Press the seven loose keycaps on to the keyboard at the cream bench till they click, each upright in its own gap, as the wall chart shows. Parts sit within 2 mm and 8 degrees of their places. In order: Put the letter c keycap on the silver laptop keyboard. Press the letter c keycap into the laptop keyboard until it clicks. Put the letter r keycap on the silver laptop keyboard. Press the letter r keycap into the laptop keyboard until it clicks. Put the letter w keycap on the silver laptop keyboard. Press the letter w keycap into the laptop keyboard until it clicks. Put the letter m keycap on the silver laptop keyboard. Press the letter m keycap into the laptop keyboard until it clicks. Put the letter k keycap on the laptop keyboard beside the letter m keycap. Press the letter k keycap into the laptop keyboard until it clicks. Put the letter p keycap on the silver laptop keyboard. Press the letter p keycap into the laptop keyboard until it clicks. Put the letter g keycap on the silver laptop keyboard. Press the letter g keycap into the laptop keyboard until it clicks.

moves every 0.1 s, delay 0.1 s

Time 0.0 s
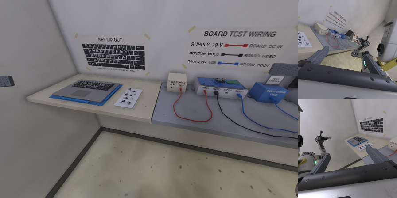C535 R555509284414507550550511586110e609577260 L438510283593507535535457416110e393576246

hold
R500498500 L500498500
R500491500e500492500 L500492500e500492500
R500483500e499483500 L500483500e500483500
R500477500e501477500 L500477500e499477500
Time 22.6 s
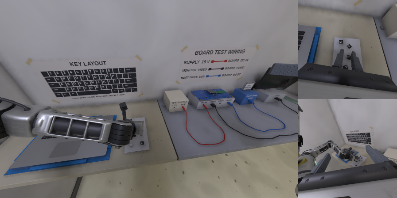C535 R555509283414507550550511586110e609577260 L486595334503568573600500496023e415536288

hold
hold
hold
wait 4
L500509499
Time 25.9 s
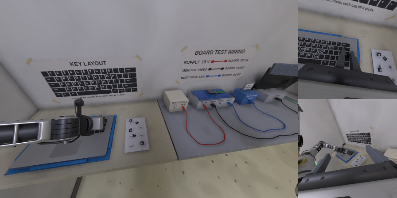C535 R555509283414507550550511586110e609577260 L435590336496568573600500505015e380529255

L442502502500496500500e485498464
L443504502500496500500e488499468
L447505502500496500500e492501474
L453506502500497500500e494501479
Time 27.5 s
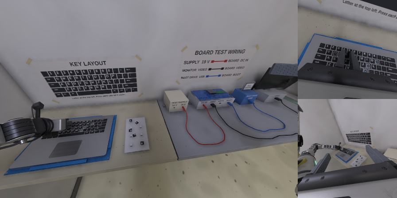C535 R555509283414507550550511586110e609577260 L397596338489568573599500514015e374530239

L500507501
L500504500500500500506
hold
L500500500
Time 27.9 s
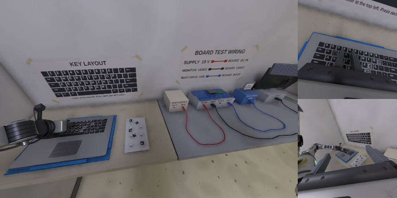C535 R555509283414507550550511586110e609577260 L397598338489568573599500514021e374530239

L500497501
L500495502
hold
L500498501
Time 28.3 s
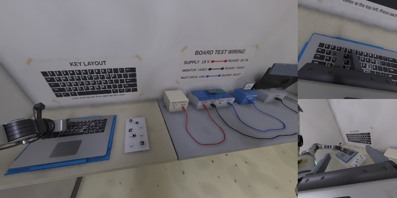C535 R555509283414507550550511586110e609577260 L397596339490568573599500514021e374530239

hold
hold
hold
L500500499500500500479
hold
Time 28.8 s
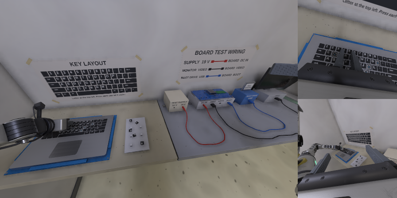C535 R555509283414507550550511586110e609577260 L397596339490568573599500514012e374530239

hold
hold
L500503500
L500507500
L500509500
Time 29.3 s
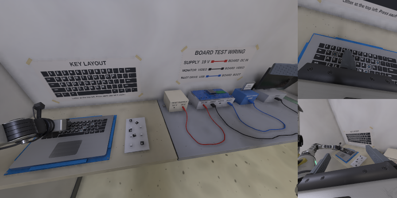C535 R555509283414507550550511586110e609577260 L397597338489568572599500514000e374530240

L501510499
L500513498
hold
hold
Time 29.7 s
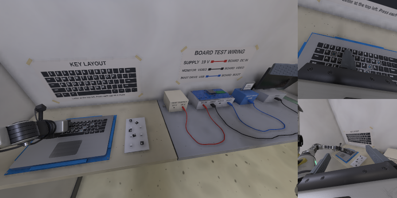C535 R555509283414507550550511586110e608577261 L397598339490566574599500514000e374531240

L499502497497500499500
L500493497
L506487498
L516485496499500500530
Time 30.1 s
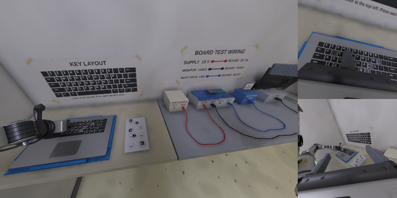C535 R555509283414507550550511586110e609577260 L398596338490568573599500514000e374530239

L528488493498500500500e502494506
L539491491497500500500e504494513
L548494489497500500500e506495521
L553495488497500499500e510497528
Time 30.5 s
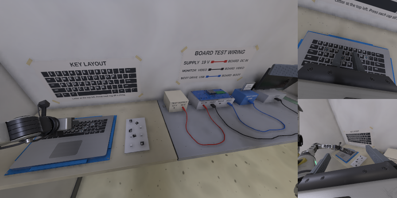C535 R555509283414507550550511586110e609577260 L411592335490570571599500514030e375528244

L555496488497500499500e512498532
L555498487497500499500e517499537
L556500487497500500500e520499541
L556500487497500500500e526500544
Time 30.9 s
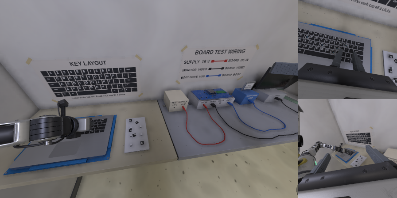C535 R555508283414507550550511586110e609576260 L434590329491573567599500514030e382527259

L556501487497500499500e531502544
L555502487496500499500e536503543
L555502487496500500500e541505542
L555502487497500500500e546505540
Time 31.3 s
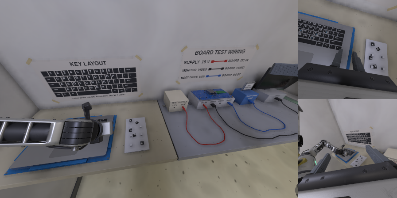C535 R555509283414507550550511586110e609577260 L458590323491577564599500514030e397529277

L556504487497500499500e548508535
L555505487497500499500e550510530
L550506488497500500500e548510524
L544507489498500500500e544508518
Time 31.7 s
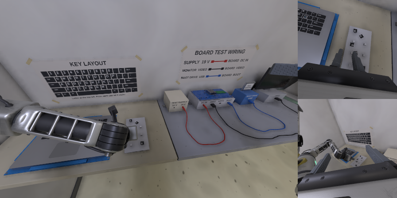C535 R555509283414507550550511586110e609577260 L481592317491579560599500514030e419532290

L534508492498500499500
L523509495
L511505498
L504502499
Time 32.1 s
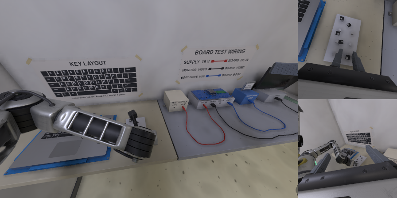C535 R555509283414507550550511586110e609576260 L494595314491581558599500514030e430535294

hold
hold
hold
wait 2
L500505500
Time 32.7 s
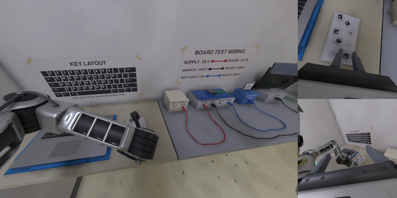C535 R555509283414507550550511586110e609577260 L495595314492581558599500514030e430535294

L500509500
L500509500
L500505500
L500503500
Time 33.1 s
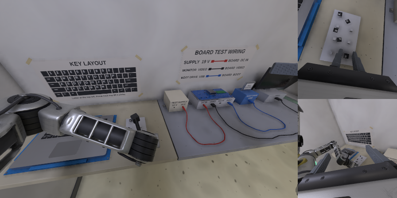C535 R555509283414507550550511586110e609577260 L495598314492581558599500514030e430537294

L500501500500501500483
hold
hold
hold
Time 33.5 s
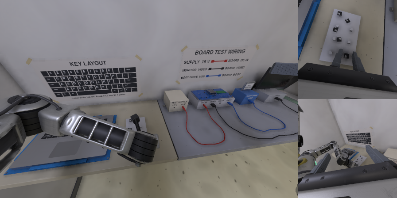C535 R555509283414507550550511586110e609577260 L495599314492581559599500513030e430537293

hold
hold
L500499500
L500494500
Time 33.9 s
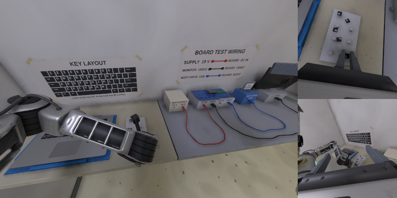C535 R555509283414507550550511586110e609577260 L495599314492581559599500513015e430537293

L498489500500500500497
L492488501500503500500
L485489503500507500500
L473491506500511500500
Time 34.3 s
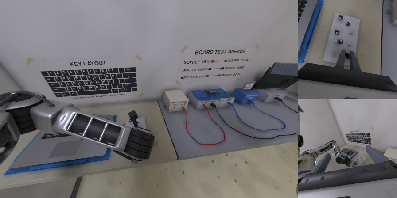C535 R555509283414507550550511586110e609577260 L491594315495581559600500509015e424534292

L463492509500516500500
L454494510499520500500e435482464
L450495511499522500500e433482453
L448496511500522500500e438485445
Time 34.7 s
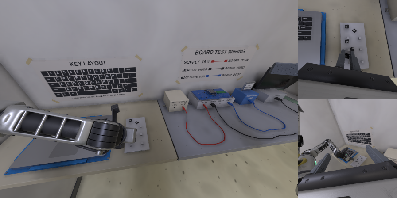C535 R555509283414507550550511586110e609577260 L473591319511581557598500481015e399527278

L448497510500523500500e447488441
L448498510500523500500e460489444
L450499510500522500500e473487453
L455499510500520500500e483489465
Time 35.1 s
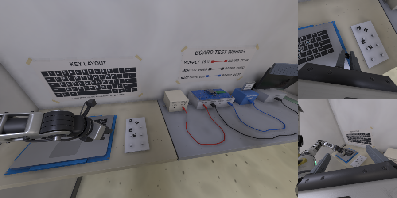C535 R555509283414507550550511586110e609577260 L451591324529581551587500451015e381522256

L460498509501518500500
L462499508501517500500
L461501508500517501500e493515484
L460501508500518501500e494520487
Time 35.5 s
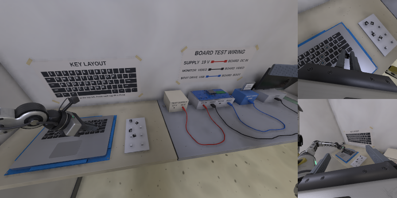C535 R555509283414507550550511586110e609577260 L434590328540581543572500431015e376523246

L457502508500520500500e497519495
L452502509500522500500
L449503509500523500500
L449503510500523500500
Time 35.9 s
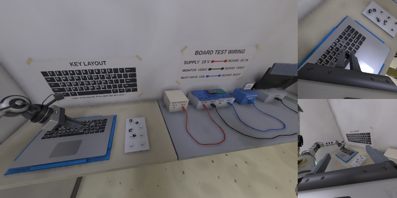C535 R555509283414507550550511586110e609577260 L414591331551581528548500412015e376529246

L452504510500522500500
L458505508501519500500
L464506507501516501500
L471508506500512501500
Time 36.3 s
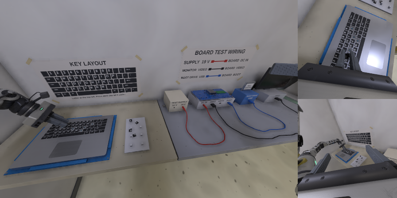C535 R555509283414507550550511586110e609577260 L396593335558580513522500402015e383534260

L479510504500509501500
L489507502500505501500
hold
hold
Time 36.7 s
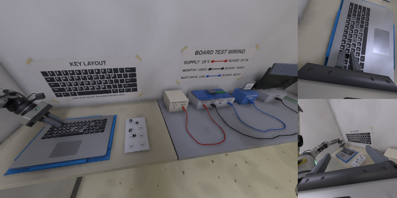C535 R555509283414507550550511586110e609577260 L390595336559581508513500401015e389537268

L499501500
hold
hold
hold
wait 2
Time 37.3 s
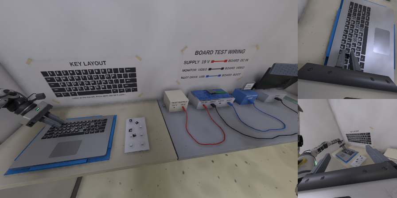C535 R555509283414507550550511586110e609577260 L390596336558581508514500401015e389537268

L501504500
L501507499
L501507499
L500503500500500500506
hold
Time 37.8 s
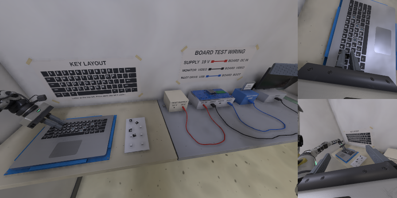C535 R555509283414507550550511586110e609577260 L390598336558581508514500401015e389538268

hold
hold
hold
L500498500
L500495500
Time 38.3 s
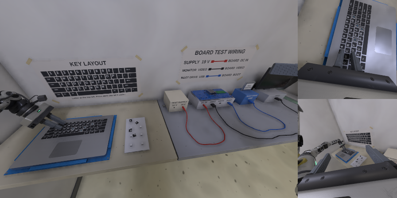C535 R555509283414507550550511586110e609577260 L390598336558581508514500401021e389538268

hold
L499498500
hold
hold
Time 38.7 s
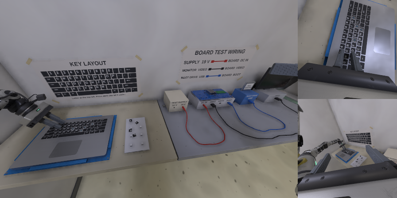C535 R555509283414507550550511586110e609577260 L390597336558581508514500401021e389537268

hold
L500500500500500500479
hold
hold
hold
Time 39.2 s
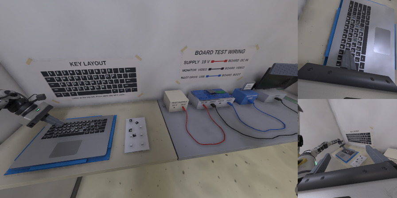C535 R555509283414507550550511586110e609577260 L390597336558581508514500401000e389537268

L500502500
L500506500
L499510499
L499511499
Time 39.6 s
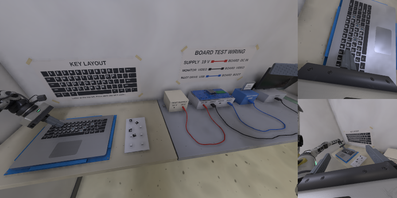C535 R555509283414507550550511586110e609577261 L390598336559581508514500401000e389538268

L499513499
L499512499
hold
hold
L499502499
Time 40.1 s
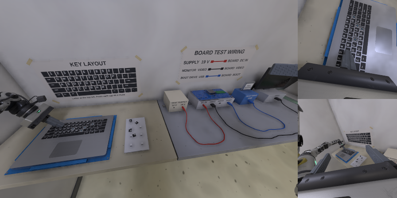C535 R555509283414507550550511586110e608577261 L390598336559580509514501401000e389539269

L500493499
L506487498499503501500
L515485498500507501530
L527488498500514502500
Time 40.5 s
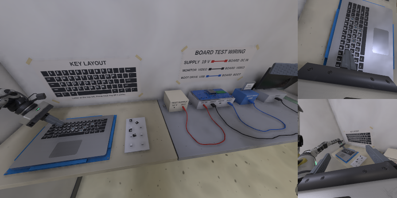C535 R555509283414507550550511586110e609577261 L393594335558581505509500400000e388536267

L536491498500519503500
L545493497500523503500e507490508
L550495496501525503500e509489512
L551497496501526503500
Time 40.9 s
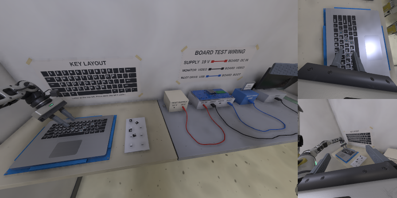C535 R555509283414507550550511586110e609577260 L411591334553584488477500403030e390532270

L551498496501526503500
L551498497501526503500
L550500496501526503500
L550501496502526503500
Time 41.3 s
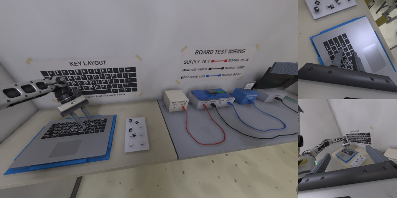C535 R555508283414507550550511586110e609576260 L433590332541586471442500419030e398530278

L550501497502526502500
L550501497502526502500
L550503497503526502500e535496521
L550504497503526501500
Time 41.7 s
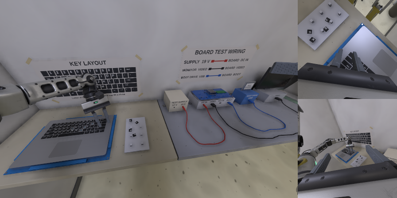C535 R555509283414507550550511586110e609576260 L454591330524589461415500447030e412529287

L548504497503525501500
L545506497503523501500
L540507498503521501500
L531508499502516500500
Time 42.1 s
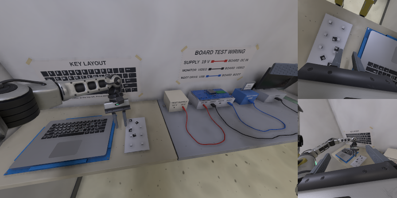C535 R555509283414507550550511586110e609577260 L473594329509591459402500479030e428530293

L521509499501511500500
L510506500501505500500
hold
L500500500
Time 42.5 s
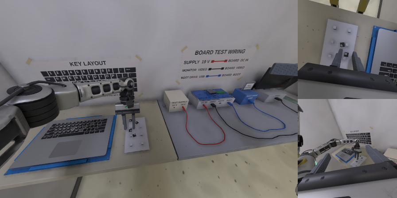C535 R555509283414507550550511586110e609577260 L479596329504591459401500489030e434531295

hold
hold
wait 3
L500509499
L500517499
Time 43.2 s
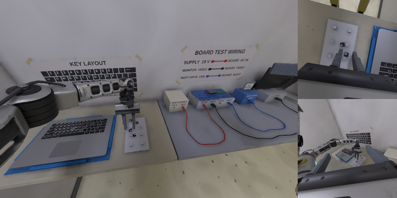C535 R555509283414507550550511586110e609577260 L479596329505591460401500489030e434532295

L500516499
L500508500
hold
L500501500500500500483
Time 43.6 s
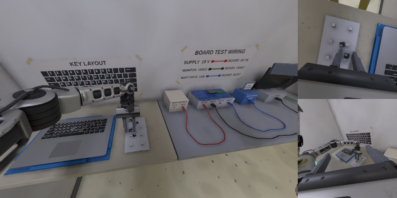C535 R555509283414507550550511586110e609577260 L479602328505591459401500489030e434534295

hold
hold
hold
L500499500500500500497
L500491500
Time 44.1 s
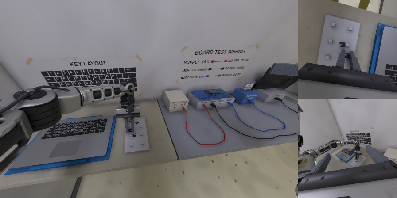C535 R555509283414507550550511586110e609577260 L479602328505591459401500489015e434534295

L500484500500499500500
L497484500500495500500
L494488500500491500500
L491491500500485500500
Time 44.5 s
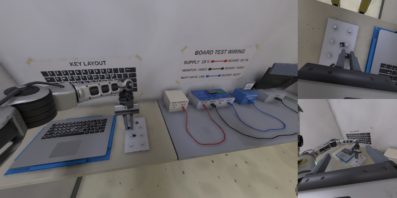C535 R555509283414507550550511586110e609577260 L478596328507591460402500482015e431531294

L488493500500480500500
L485495500500476500500e471493492
L484496500500473500500e470493489
L483496501500472500500e469493487
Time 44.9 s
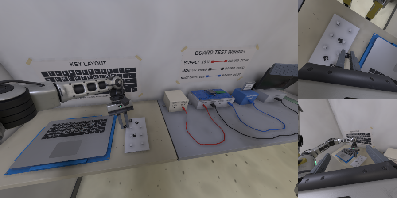C535 R555509283414507550550511586110e608577260 L472594329520592465413500450015e419529291

L482497501500472499500
L482497501500472499500
L483498501499472500500
L483498502499473500500
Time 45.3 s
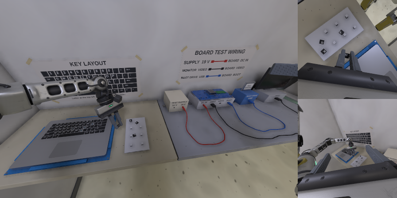C535 R555509283414507550550511586110e609577260 L464592329533591476441500419015e406527284

L482498502500473500500
L481498501500472500500
L481499501500472500500
L482499502500473500500
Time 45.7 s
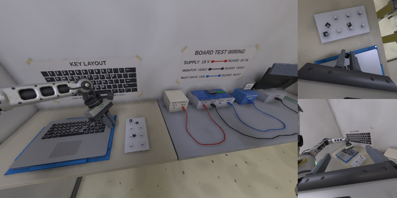C535 R555509283414507550550511586110e609577260 L457591330540591491478500402015e396526276

L482499502500473500500e483491482
L481499502500472500500
L480500502500472500500
L480500501500472500500
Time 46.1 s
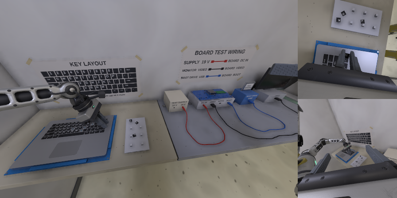C535 R555509283414507550550511586110e609577260 L448591331540591508519500402015e389523268

L481500501500473500500
L481500502500473500500
L480501502500472501500
L479501501500472500500
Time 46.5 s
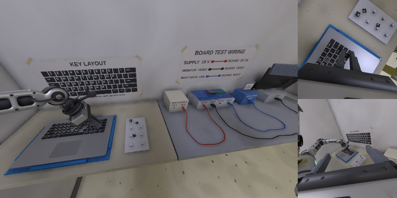C535 R555509283414507550550511586110e609577260 L440591331534591523556500417015e384520261

L479501501500472500500
L479501501499472500500e497492492
L480502501499472500500
L480502501500472500500
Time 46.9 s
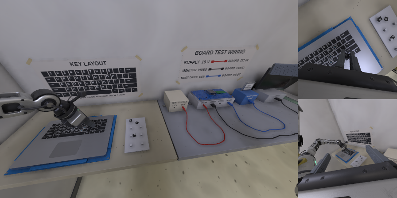C535 R555509283414507550550511586110e609577260 L431592332522591534585500447015e382518256

L479503500500472500500e495505492
L479503500500472500500e496507494
L479504500500472500500
L480504500500474501500
